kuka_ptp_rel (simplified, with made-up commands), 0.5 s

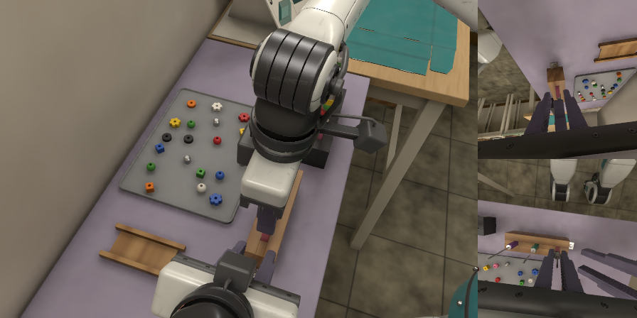R joints 99 39 -92 118 -83 90 -97, 378 -134 109, 0 0 -100, 8 100 0, 14. L joints 108 29 -117 112 -56 27 145, 384 -72 111, -5 -70 -71, 100 -7 -1, 28. Torso joints 304. Base. Camera 355 151 605, 14 -59 -79, -96 -27 3

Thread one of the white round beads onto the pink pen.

R: PTP_REL {A1 -0.03, A2 0.09, A3 -1.04, A4 0.16, A5 -0.50, A6 -0.92, A7 -0.02}
R: GRIP(24.5)
L: PTP_REL {A1 -0.03, A2 -0.03, A3 0.02, A4 -0.05, A5 0.01, A6 0.02, A7 -0.02}
